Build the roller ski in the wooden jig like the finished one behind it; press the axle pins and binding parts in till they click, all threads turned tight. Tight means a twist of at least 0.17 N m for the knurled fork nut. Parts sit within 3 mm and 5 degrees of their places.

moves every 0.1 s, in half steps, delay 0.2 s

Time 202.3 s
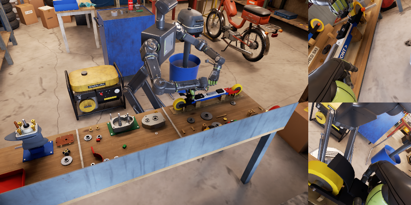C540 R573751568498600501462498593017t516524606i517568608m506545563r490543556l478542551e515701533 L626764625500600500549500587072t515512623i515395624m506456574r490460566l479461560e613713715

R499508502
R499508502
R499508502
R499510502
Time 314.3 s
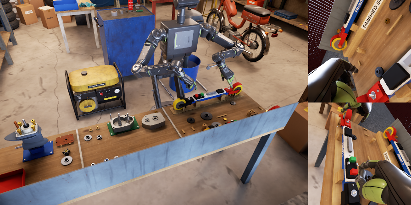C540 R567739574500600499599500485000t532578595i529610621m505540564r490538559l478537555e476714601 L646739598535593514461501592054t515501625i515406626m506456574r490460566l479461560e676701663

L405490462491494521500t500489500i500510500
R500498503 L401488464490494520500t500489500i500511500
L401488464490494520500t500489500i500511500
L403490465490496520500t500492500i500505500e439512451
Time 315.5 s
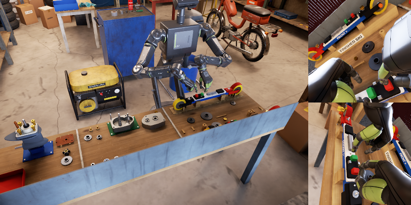C540 R570742573500600500599500485000t532578595i529610621m505540564r490538559l478537555e479716601 L600739579501600500452501588021t515478624i515429626m506456574r490460566l479461560e650712641

hold
R502498504 L503498502
hold
R503498502
hold
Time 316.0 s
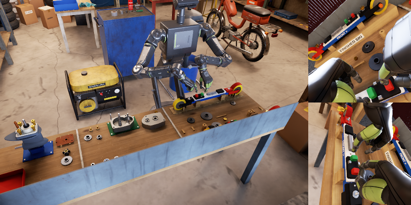C540 R570742573500600500599499485000t532578595i529610621m505540564r490538559l478537555e479716601 L600739579501600500452501588020t515478625i515429626m506456574r490460566l479461560e650712642

hold
hold
R500504503 L500524503
R500510503 L500548503
R500514503 L500550503
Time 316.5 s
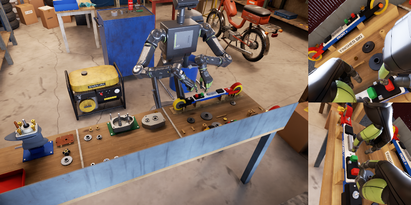C540 R570742573500600500599499485000t532578595i529610621m505540564r490538559l478537555e479716601 L600740579501600500452501588020t515478625i515429626m506456574r490460566l479461560e650713642

R500514503 L500538503t500494500i500506500
R500514503 L500520503
R499512502499500502500 L500506503i500506500
R499508502 Lt500495500i500501500
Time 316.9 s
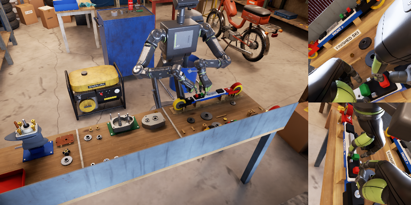C540 R570745573500600500599500485000t532578595i529610621m505540564r490538559l478537555e479717602 L600750579501600500452501588016t515475625i515431626m506456574r490460566l479461560e650717645

Lt500495500
Lt500497499i501506499l500500499
R502498501 Lt501489496i502515496m500500497r500500498l500500498
Lt501482494i503523493r500500497l501500497
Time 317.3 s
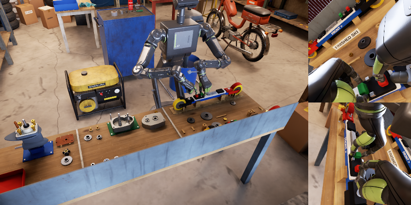C540 R570747573500600499599500485000t532578595i529610621m505540564r490538559l478537555e479717602 L600750579501600500452501588012t516471625i515432626m506456575r490460566l479461560e650717645

Lt501479493i503525492m500500497
Lm500500497r500500497l501499497
R500504503 Lm500500497r500500497
R500510503 Lm500500497l501500498
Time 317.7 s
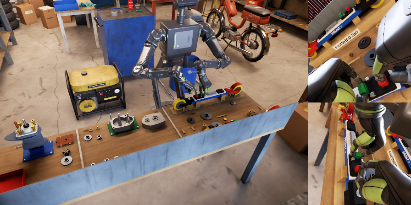C540 R570747573500600499599500485000t532578595i529610621m505540564r490538559l478537555e479717602 L600750579501600499452501588012t515472625i515433626m506456572r491460563l479461557e650717645

R500514503 Lm500500497r500500497l500500498
R500518503i500499501
R500522503 Lm500500497r499500497l500500498
R502524504i499499501
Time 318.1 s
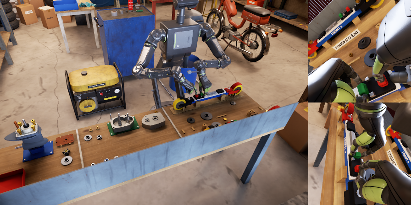C540 R570747573502600499599498485000t532578595i529610621m505540564r490538559l478537555e478718603 L600750579502600499453501588012t515472624i514432626m507456568r491460560l479460554e650717645

R501526506 Lm500500497r499499498l500499498
R501526506i498499501
hold
Ri498498501 Lm500499498r500498499l500499499
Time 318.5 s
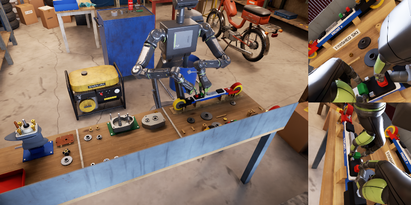C540 R570748573505600499599495485000t532578595i530611621m505540564r490538559l478537555e477718604 L600750579502600499453502588012t515471624i514432626m507456565r490460557l479460552e650717645

Ri498499500
hold
Ri498498501 Lt503474490i505530488
R502526504 Lt505460480i509543477m500500501
R502528504i497498501 L499500502502502501500t506453473i508549469
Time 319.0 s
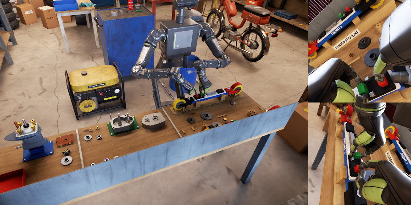C540 R570748573506600499599494485000t532578595i529611621m505540564r490538559l478537555e477719604 L600750579502600499452502588012t516471624i517433627m507455562r490458556l478459551e650717645

L496500499t505452472i500548469
R501530506 Lt508456474i506551468r500499500
Ri497497502 L510496500t509458475m500500499
R502530504 L510494500i508553467
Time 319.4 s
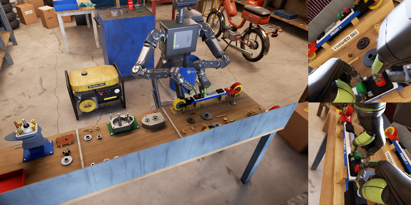C540 R570748573506600499599494485000t532578595i529612620m505540564r490538559l478537555e477719604 L599750579501600499454501589007t512465622i518430626m507455563r490457556l478459551e650717645

Ri498496502 L511492499t509460476
Ri498497501 L511490499
R502530504i498495501 L511486499
L511484499e500488490
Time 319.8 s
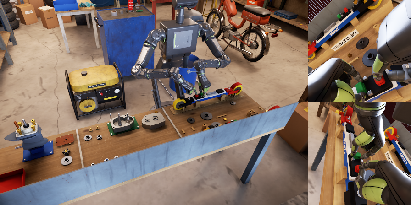C540 R570749573507600499599493486000t532578595i529612621m505540564r490538559l478537555e477719604 L598750580501600500454501589007t512464622i518429626m507455562r490457556l478459551e650717645

Le500486490
hold
Ri497495503
L503498502500500500500
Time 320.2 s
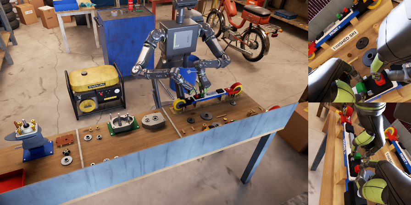C540 R571749573507600499599493486000t532578595i529611620m505540564r490538559l478537555e477719604 L599750580501600500454500589007t512464622i518429626m507455562r490457556l478459551e650716645

Ri497494503
hold
L506498499t509461475i509555468
hold
